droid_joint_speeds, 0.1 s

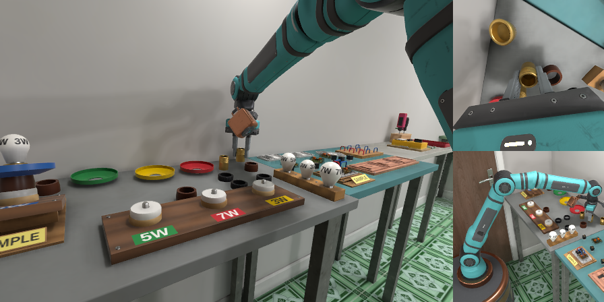R joints 14 27 81 0 73 -145, 881 -209 802, -1 0 -100, -76 -65 0, 31. Camera 226 237 978, 84 -50 -21, -50 -87 5

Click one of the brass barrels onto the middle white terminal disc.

[-0.12, -0.32, 0.31, -0.03, -0.01, 1.27, 1.00]
